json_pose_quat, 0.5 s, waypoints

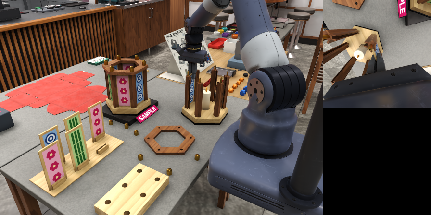R 451 -319 177, 0 -1 -100, 100 3 0, 4. Base. Camera -20 666 628, 47 -73 -49, -84 -54 -1
{"arm": {"position": [0.451, -0.319, 0.177], "rotation": [0.003, 0.696, 0.718, -0.004], "gripper": 0.004}, "base": [0.000, 0.000, 0.000]}

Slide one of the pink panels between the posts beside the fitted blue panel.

{"arm": {"position": [0.450, -0.319, 0.177], "rotation": [0.005, 0.696, 0.718, -0.003], "gripper": 0.018}}
